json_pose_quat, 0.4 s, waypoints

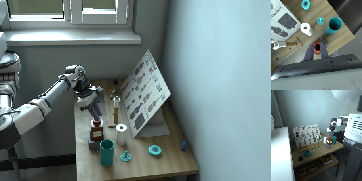R 628 -90 176, 42 -15 -89, -34 -94 0, 22. Base. Camera 630 -1057 1034, 13 80 -59, 99 -10 8
{"arm": {"position": [0.628, -0.090, 0.176], "rotation": [0.039, 0.958, -0.170, 0.227], "gripper": 0.022}, "base": [0.000, 0.000, 0.000]}

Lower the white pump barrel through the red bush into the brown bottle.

{"arm": {"position": [0.664, -0.039, 0.219], "rotation": [0.028, 0.971, -0.108, 0.212], "gripper": 0.040}}
